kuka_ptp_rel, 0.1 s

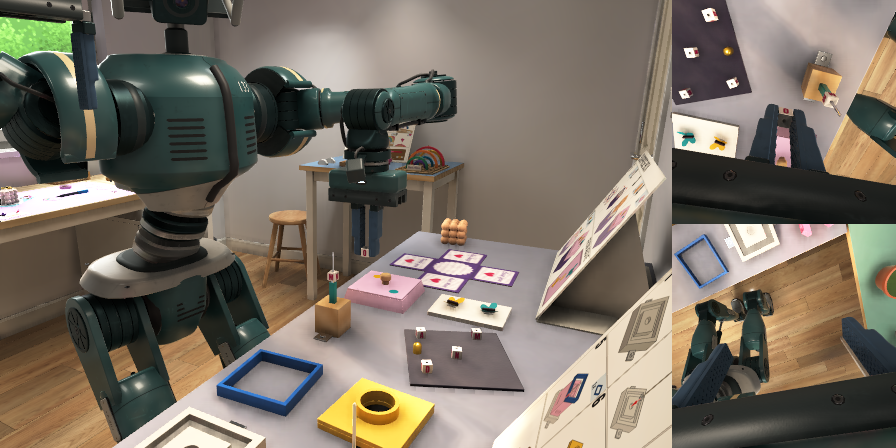R joints 22 127 11 122 -41 98 -148, 254 -330 1195, 0 0 -100, 0 -100 0, 110. L joints 96 32 -94 118 -87 87 5, 370 81 969, 2 0 -100, -98 -17 -2, 14. Torso joints 389. Base. Camera 780 -523 1199, -59 76 -26, 79 62 0

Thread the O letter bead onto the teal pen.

L: PTP_REL {A1 0.58, A2 -0.51, A3 0.06, A4 2.39, A5 0.45, A6 -0.28, A7 2.86}
L: GRIP(9.5)
